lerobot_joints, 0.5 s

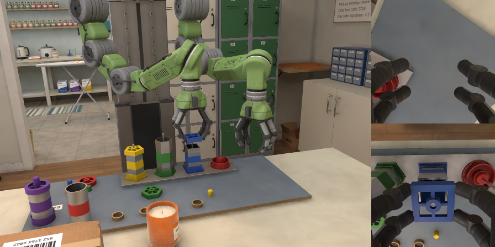R joints -38 13 33 70 115 154 62, 457 93 1000, 0 0 -100, -1 100 0, 45, tips 19 -30 146, 18 31 146, -18 30 146, -18 -30 146. L joints 11 -10 74 36 137 123 -24, 518 282 965, 0 0 -100, 87 50 0, 55, tips 18 35 146, 18 -35 147, -18 -35 146, -18 35 146. Torso joints 826. Base. Camera 1380 -141 1335, -93 21 -30, 23 97 -3
{"right_j1.pos": -37.7, "right_j2.pos": 12.5, "right_j3.pos": 32.6, "right_j4.pos": 70.1, "right_j5.pos": 114.8, "right_j6.pos": 154.0, "right_j7.pos": 61.9, "right_grip.pos": 35, "right_thumb_x.pos": 18.6, "right_thumb_y.pos": -30.1, "right_thumb_z.pos": 146.2, "right_index_x.pos": 18.4, "right_index_y.pos": 30.5, "right_index_z.pos": 146.3, "right_middle_x.pos": -18.4, "right_middle_y.pos": 30.3, "right_middle_z.pos": 146.0, "right_ring_x.pos": -18.4, "right_ring_y.pos": -30.3, "right_ring_z.pos": 146.0, "left_j1.pos": 10.7, "left_j2.pos": -10.4, "left_j3.pos": 73.9, "left_j4.pos": 36.0, "left_j5.pos": 137.1, "left_j6.pos": 123.1, "left_j7.pos": -23.6, "left_grip.pos": 43, "left_thumb_x.pos": 18.2, "left_thumb_y.pos": 35.2, "left_thumb_z.pos": 146.3, "left_index_x.pos": 18.4, "left_index_y.pos": -35.4, "left_index_z.pos": 146.6, "left_middle_x.pos": -18.4, "left_middle_y.pos": -35.1, "left_middle_z.pos": 146.3, "left_ring_x.pos": -18.4, "left_ring_y.pos": 34.7, "left_ring_z.pos": 146.2, "t1.pos": 825.9, "forward.pos": 0.0, "left.pos": 0.0, "turn_left.pos": 0.0}

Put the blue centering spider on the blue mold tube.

{"right_j1.pos": -37.6, "right_j2.pos": 13.6, "right_j3.pos": 28.0, "right_j4.pos": 71.8, "right_j5.pos": 118.7, "right_j6.pos": 149.4, "right_j7.pos": 65.7, "right_grip.pos": 24, "right_thumb_x.pos": 18.6, "right_thumb_y.pos": -20.0, "right_thumb_z.pos": 143.7, "right_index_x.pos": 18.4, "right_index_y.pos": 15.5, "right_index_z.pos": 142.8, "right_middle_x.pos": -18.4, "right_middle_y.pos": 15.4, "right_middle_z.pos": 142.4, "right_ring_x.pos": -18.4, "right_ring_y.pos": -16.4, "right_ring_z.pos": 142.4, "left_j1.pos": 10.7, "left_j2.pos": -10.4, "left_j3.pos": 73.9, "left_j4.pos": 36.0, "left_j5.pos": 137.1, "left_j6.pos": 123.1, "left_j7.pos": -23.6, "left_grip.pos": 44, "left_thumb_x.pos": 18.2, "left_thumb_y.pos": 35.5, "left_thumb_z.pos": 146.2, "left_index_x.pos": 18.4, "left_index_y.pos": -36.6, "left_index_z.pos": 146.5, "left_middle_x.pos": -18.4, "left_middle_y.pos": -36.2, "left_middle_z.pos": 146.1, "left_ring_x.pos": -18.4, "left_ring_y.pos": 35.8, "left_ring_z.pos": 146.0, "t1.pos": 825.9, "forward.pos": 0.0, "left.pos": -0.1, "turn_left.pos": 0.0}
